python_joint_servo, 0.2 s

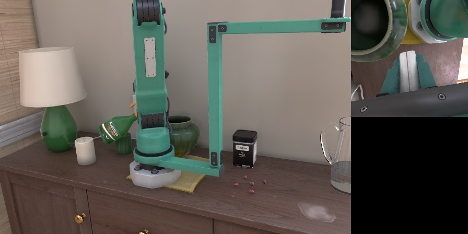R joints -35 -24 143 75 114, 119 83 989, -19 -14 -97, -96 -18 22, 24. Camera -885 -524 1332, 86 42 -30, 43 -90 -5
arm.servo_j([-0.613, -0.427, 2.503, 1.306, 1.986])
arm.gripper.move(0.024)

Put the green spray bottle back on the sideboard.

arm.servo_j([-0.610, -0.476, 2.465, 1.359, 1.984])
arm.gripper.move(0.000)
